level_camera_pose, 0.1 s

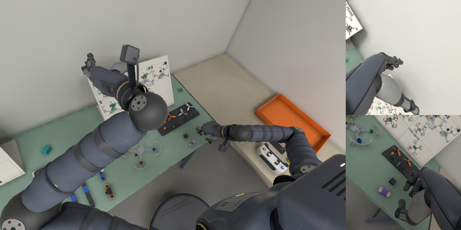R 281 749 376, -3 100 2, -74 -4 67, 11, tips 17 29 106, 18 65 108, 6 43 74, -10 40 66, -21 39 60. L -109 309 369, 0 20 98, 98 -18 4, 96, tips 15 12 123, 21 -106 124, 4 -106 125, -13 -107 122, -28 -104 102. Base. Camera 845, 14 83 55, 99 -16 0
R570687344497600502426496567011t500500500i500500500m500500500r500500500l500500500 L473577342500520598598482504096t500500500i500500500m500500500r500500500l500500500 B500500500

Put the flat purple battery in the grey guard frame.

R569689344497600502426496567011t500499500r500499500l500499499
